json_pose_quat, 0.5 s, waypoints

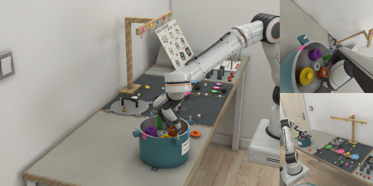R 450 345 106, -20 -31 -93, 84 -54 0, 22, tips 21 35 176, 21 94 178, 9 63 89, -14 60 79, -31 60 72. Base. Camera -49 1576 790, 43 -82 -37, -89 -45 -3
{"arm": {"position": [0.450, 0.345, 0.106], "rotation": [0.088, 0.863, 0.470, -0.165], "gripper": 0.022, "thumb": [0.021, 0.035, 0.176], "index": [0.021, 0.094, 0.178], "middle": [0.009, 0.063, 0.089], "ring": [-0.014, 0.060, 0.079], "little": [-0.031, 0.060, 0.072]}, "base": [0.000, 0.000, 0.000]}

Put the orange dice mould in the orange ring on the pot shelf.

{"arm": {"position": [0.448, 0.347, 0.103], "gripper": 0.007, "thumb": [0.022, 0.049, 0.174], "index": [0.023, 0.080, 0.175], "middle": [0.009, 0.062, 0.090], "ring": [-0.015, 0.060, 0.079]}}
